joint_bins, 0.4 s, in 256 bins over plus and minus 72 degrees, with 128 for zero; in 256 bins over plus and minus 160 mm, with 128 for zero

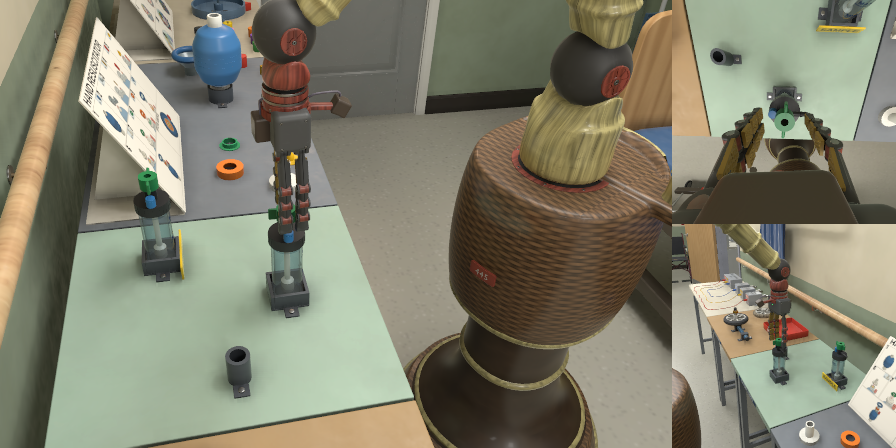R joints 16 7 32 94 0 47 4, 548 -144 194, 0 0 -100, -34 -94 0, 66. Torso joints 184. Camera 976 507 759, -50 -62 -61, -79 61 4

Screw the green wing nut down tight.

128 128 128 128 128 128 41 128 128
